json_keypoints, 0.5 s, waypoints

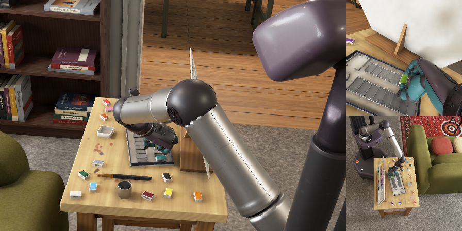R 632 -6 19, 33 -11 -94, -34 -94 0, 15, tips 18 26 107, 17 66 108, 7 44 63, -10 43 56, -22 41 51. Base. Camera -326 554 818, 72 -45 -52, -48 -87 9
{"arm": {"points": [593.1, 7.7, 132.0, 638.0, 10.3, 19.5, 626.4, -22.2, 19.4], "thumb": [17.9, 25.8, 106.8], "index": [17.3, 66.3, 108.1], "middle": [6.5, 44.4, 63.0], "ring": [-10.0, 42.7, 56.0], "little": [-21.6, 41.3, 51.0]}, "base": [0.0, 0.0, 0.000]}

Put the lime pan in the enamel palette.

{"arm": {"points": [592.5, 7.7, 120.4, 638.3, 13.9, 7.8, 625.2, -24.9, 7.8], "thumb": [17.9, 21.8, 107.9], "index": [17.2, 70.8, 108.1], "middle": [6.6, 44.5, 63.0], "ring": [-10.1, 43.0, 55.8], "little": [-20.9, 40.4, 51.7]}}
